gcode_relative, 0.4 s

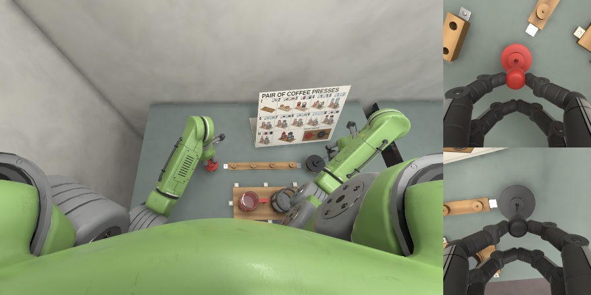R 351 -473 189, 0 0 -100, -8 -100 0, 17, tips 19 -15 145, 18 18 146, -18 4 141, -18 -5 140. L 355 65 156, 0 0 -100, -87 -49 0, 17, tips 19 14 146, 18 -19 146, -18 -5 142, -18 4 142. Base. Head 0 66. Camera 92 -2 864, 41 0 -91, 0 -100 0

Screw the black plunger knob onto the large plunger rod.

T1 G91 G1 X0.2 Y0.9 Z14.1 A-0.1 B-0.3 C0.1 S1.9
T2 G91 G1 X38.0 Y-17.8 Z19.1 A0.0 B0.1 C2.5 S2.6
